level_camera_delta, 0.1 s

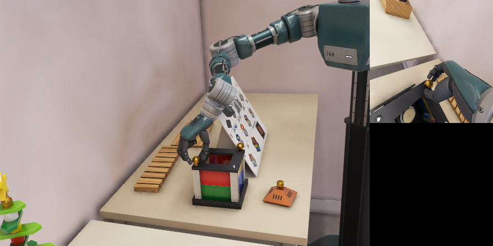R -13 551 1102, 0 100 0, -96 0 -27, 28, tips 15 25 124, 24 68 125, 6 69 125, -10 42 56, -22 41 51. Base. Camera 714, -3 36 93, 100 9 0

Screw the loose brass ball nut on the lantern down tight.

R501501500499448500501t500498500i500500500m500501500r500499503l500499503 B500500500
